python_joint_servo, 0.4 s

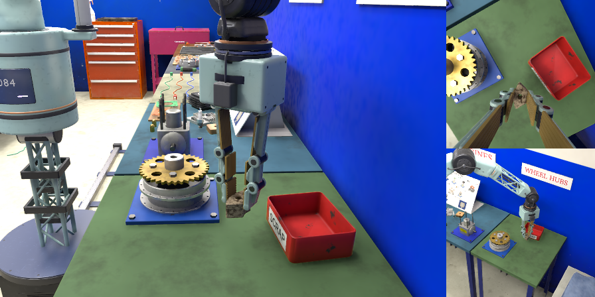R joints -41 69 57 0 53 -102, 804 680 105, 0 0 -100, 60 80 0, 31. Torso joints 274. Camera 1398 609 425, -93 6 -37, 6 100 1
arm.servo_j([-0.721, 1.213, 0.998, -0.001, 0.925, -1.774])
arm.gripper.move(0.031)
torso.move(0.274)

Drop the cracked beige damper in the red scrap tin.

arm.servo_j([-0.788, 1.310, 0.716, 0.008, 1.082, -1.531])
arm.gripper.move(0.000)
